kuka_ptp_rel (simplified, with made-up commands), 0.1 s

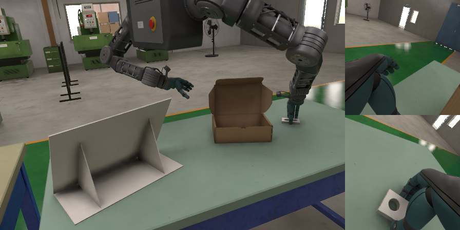R joints 54 36 -95 68 65 -20 7, 580 -181 15, 0 0 -100, 80 60 -1, 48, tips 15 14 124, 21 78 125, 4 78 125, -12 77 121. L joints -32 46 -72 133 -83 -80 153, 165 94 186, 61 -48 -63, -68 -73 -9, 96, tips 15 25 115, 21 -119 116, 4 -119 117, -13 -120 114. Torso joints 506. Base. Camera -525 -903 521, 47 81 -35, 85 -52 -7

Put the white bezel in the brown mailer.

R: PTP_REL {A1 0.07, A2 0.06, A3 0.06, A4 0.16, A5 -0.08, A6 -0.14, A7 0.10}
R: GRIP(48.5)
R: SET_middle({middle_x 0.0, middle_y 2.6, middle_z 0.0})
R: SET_ring({ring_x 0.0, ring_y -1.3, ring_z 0.0})
